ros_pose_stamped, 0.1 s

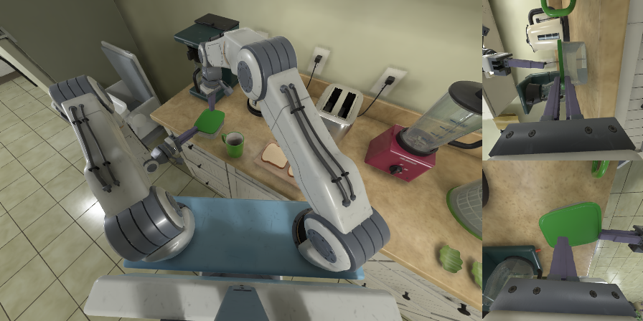R 796 158 123, 13 16 -98, -78 63 0, 0. L 718 234 60, 79 -61 -5, -4 3 -100, 8. Camera 228 3 621, 51 2 -86, 4 -100 0
right_pose: {position: {x: 0.7959, y: 0.1582, z: 0.1233}, orientation: {x: -0.430, y: 0.897, z: 0.045, w: 0.094}}
right_gripper: {position: 0.0000}
left_pose: {position: {x: 0.7178, y: 0.2343, z: 0.0602}, orientation: {x: -0.317, y: 0.651, z: -0.618, w: 0.305}}
left_gripper: {position: 0.0078}

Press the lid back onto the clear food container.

right_pose: {position: {x: 0.7956, y: 0.1579, z: 0.1251}, orientation: {x: -0.430, y: 0.897, z: 0.045, w: 0.093}}
left_pose: {position: {x: 0.7175, y: 0.2343, z: 0.0586}, orientation: {x: -0.317, y: 0.650, z: -0.619, w: 0.305}}
left_gripper: {position: 0.0000}
